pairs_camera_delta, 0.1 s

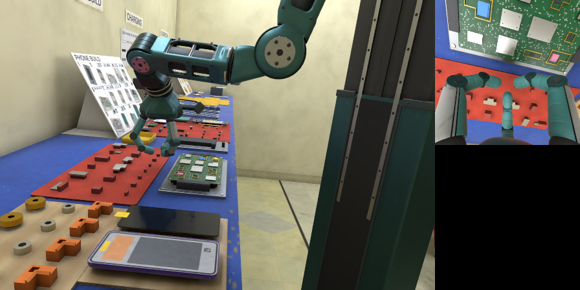R -141 23 728, -9 96 25, -32 21 -92, 25, tips 0 -21 137, 18 10 136, -18 10 137. Base. Camera 262, 9 -96 -25

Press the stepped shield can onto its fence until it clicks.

position x=-46 y=-5 z=+16 rotation rx=-0.6 ry=+7.5 rz=+1.9 grip=+1 thumb thumb_x=+0 thumb_y=+0 thumb_z=+0 index index_x=+0 index_y=+1 index_z=+0 middle middle_x=+0 middle_y=+0 middle_z=+0 | base forward=+0 left=+0 turn_left=+0.0
